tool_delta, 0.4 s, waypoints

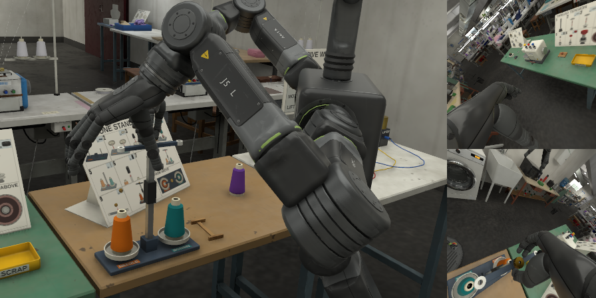R -156 374 1150, 0 100 0, -30 0 -95, 33, tips 15 23 124, 24 71 125, 6 70 125, -10 41 65, -22 39 58. L -140 259 665, 0 100 1, 99 0 15, 96, tips 15 12 123, 21 -106 124, 4 -106 125, -13 -107 122, -28 -104 102. Base. Camera 711, 2 32 95, 100 -7 0

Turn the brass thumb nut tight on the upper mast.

R498499501500501397499t500500500i500500500m500499500r500500501l500500501 L500499500500500500500 B500500500
